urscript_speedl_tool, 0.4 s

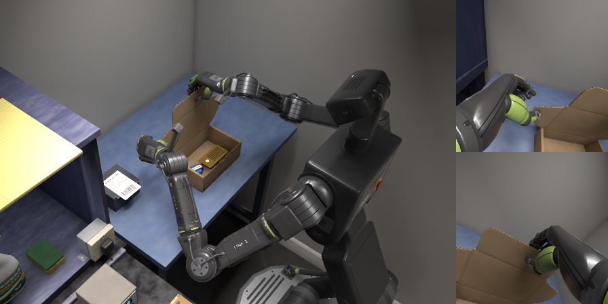R -30 1004 1246, -44 87 21, -68 -48 56, 15, tips 15 33 123, 21 63 125, 4 63 125, -12 61 122, -28 63 109. L -146 1073 1080, 13 59 80, 98 7 -21, 32, tips 15 -23 124, 21 -70 125, 4 -70 126, -12 -71 121, -27 -73 110. Base. Camera 1294, 6 71 70, 100 -9 0

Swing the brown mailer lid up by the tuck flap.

speedl(in_tool([0.000, -0.006, 0.006, 0.00, 0.00, 0.00]), a=5) # right
rq_move(244) # right
set_thumb([-0.001, -0.008, 0.006]) # right
set_index([0.000, -0.007, 0.003]) # right
set_middle([0.000, -0.010, 0.003]) # right
set_ring([0.000, -0.012, 0.000]) # right
set_little([0.000, -0.012, 0.000]) # right
speedl(in_tool([0.000, 0.000, 0.000, 0.00, 0.00, 0.00]), a=5) # left
rq_move(170) # left
set_thumb([0.000, 0.000, 0.000]) # left
set_index([0.000, 0.000, 0.000]) # left
set_middle([0.000, 0.000, 0.000]) # left
set_ring([0.000, 0.000, 0.000]) # left
set_little([0.000, 0.000, 0.000]) # left
set_base([0.000, 0.000, 0.000])
